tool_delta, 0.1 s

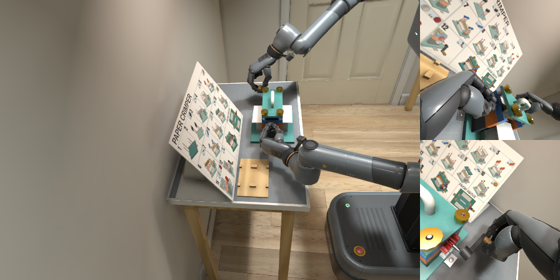R 106 716 1024, -1 100 -7, -100 -1 1, 11, tips 19 34 123, 25 63 124, 6 59 123, -14 43 56. L 119 722 784, 15 0 99, 97 -18 -15, 0, tips 15 -41 123, 24 -52 125, 6 -50 124, -13 -41 61. Base. Camera 1609, -9 69 72, 99 14 0

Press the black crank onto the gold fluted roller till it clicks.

R499498500502499496489t501521492i499492498m500488495r500500500 L500500500t500497500i500502499m500502500r500500500 B500500500
